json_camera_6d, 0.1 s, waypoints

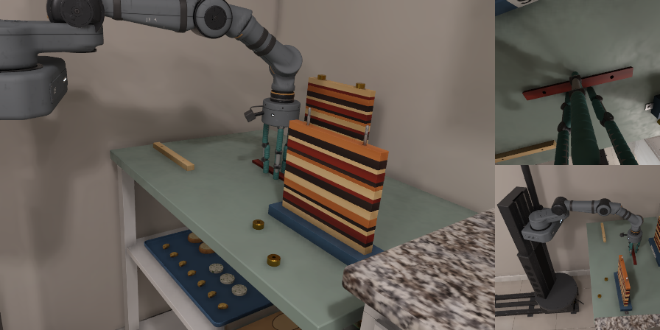R 78 15 1234, -7 94 34, 87 22 -44, 43. Base. Camera 442, 5 -94 -34
{"arm": {"position": [0.078, 0.015, 1.234], "rotation": [0.488, -0.265, 0.832, 0.870, 0.219, -0.441], "gripper": 0.043}, "base": [0.000, 0.000, 0.000]}

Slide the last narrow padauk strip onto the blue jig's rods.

{"arm": {"position": [0.078, 0.015, 1.234], "rotation": [0.488, -0.265, 0.832, 0.871, 0.219, -0.441], "gripper": 0.025}, "base": [0.000, 0.000, 0.000]}
